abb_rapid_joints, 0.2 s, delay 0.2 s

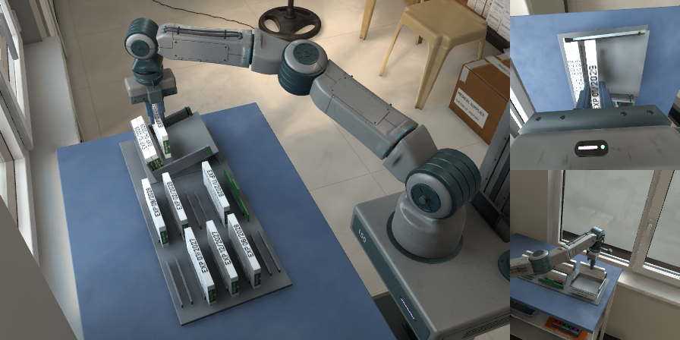R joints -113 -73 -98 47 -73 96 -113, 548 -479 148, 0 -1 -100, -100 -5 0, 15. Torso joints 524. Base. Camera 648 541 976, -23 -66 -71, -94 34 0
MoveAbsJ [-112.5,-72.7,-97.7,47.5,-72.8,95.7,-113.3], vmax, fine, tool0;
g_MoveTo 14.7;
Set_torso [523.9];
Set_base [0.0,0.0,0.0];

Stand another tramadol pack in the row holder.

MoveAbsJ [-112.3,-74.3,-98.0,47.8,-72.8,94.7,-113.2], vmax, fine, tool0;
g_MoveTo 10.7;
